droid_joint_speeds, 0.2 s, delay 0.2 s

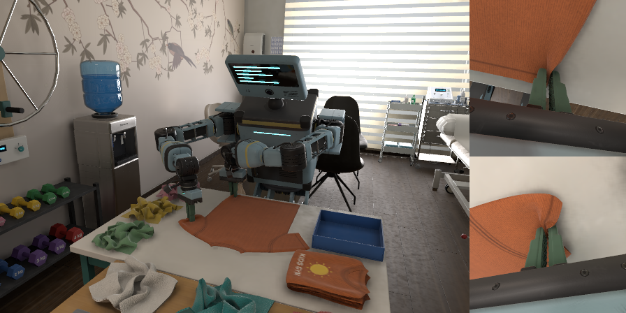R joints 110 41 -90 92 83 -79 84, 561 -208 814, 5 8 -100, -52 -85 -9, 5. L joints 113 -14 -99 99 87 -85 113, 273 -139 814, -7 5 -100, 0 -100 -5, 6. Torso joints 370. Base. Camera 1624 369 1420, -90 -34 -28, -36 93 2

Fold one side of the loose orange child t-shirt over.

[0.08, 0.00, 0.00, 0.08, -0.03, -0.10, -0.05, 0.94, 0.02, 0.07, 0.07, 0.11, 0.00, 0.02, 0.02, 0.94, 0.000, 0.000, 0.000, 0.00]
